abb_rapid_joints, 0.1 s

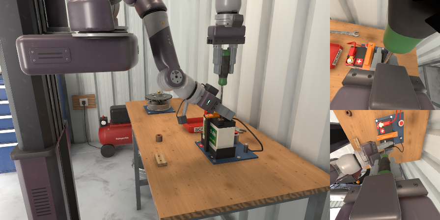R joints -14 14 35 101 1 30 -76, 397 -105 296, 0 1 -100, 100 -2 0, 30. L joints -59 37 83 40 -107 49 157, 422 -104 156, 84 0 -54, 0 -100 -1, 21. Torso joints 881. Base. Camera 63 -733 395, 23 92 -31, 97 -24 -1
T_ROB_R: MoveAbsJ [-13.8,14.1,34.6,101.3,0.9,29.8,-76.1], vmax, fine, tool0;
T_ROB_R: g_MoveTo 29.8;
T_ROB_L: MoveAbsJ [-59.4,37.5,82.9,39.7,-106.7,49.3,156.6], vmax, fine, tool0;
T_ROB_L: g_MoveTo 21.2;
Set_torso [880.8];
Set_base [0.0,0.0,0.0];

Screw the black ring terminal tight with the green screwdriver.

T_ROB_R: MoveAbsJ [-13.9,14.2,34.8,101.2,0.7,29.3,-75.8], vmax, fine, tool0;
T_ROB_R: g_MoveTo 0.0;
T_ROB_L: MoveAbsJ [-59.3,37.5,82.9,39.8,-106.7,49.2,156.5], vmax, fine, tool0;
T_ROB_L: g_MoveTo 9.2;
Set_base [-0.1,0.2,0.0];
